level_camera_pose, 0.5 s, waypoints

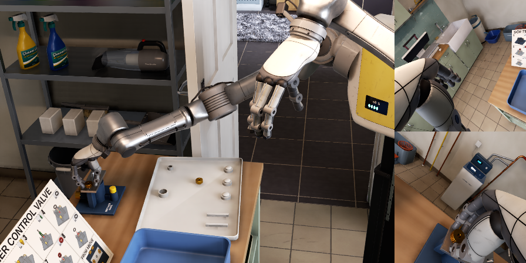R -408 988 1417, 0 100 1, -99 0 14, 23, tips 15 29 134, 26 68 136, 7 69 136, -11 47 60. L 122 470 866, 0 100 0, 70 0 71, 104, tips 9 10 133, 25 -112 135, 7 -113 135, -11 -113 131. Base. Camera 1096, -3 50 87, 100 5 0
R398747604500600501401500514023t500500500i500500500m500500500r500500500 L530617467500600500570500571104t500500500i500500500m500500500r500500500 B500500500

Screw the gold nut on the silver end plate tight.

R398747604500600500401500514032t499498500i499507500m500506500r500497510
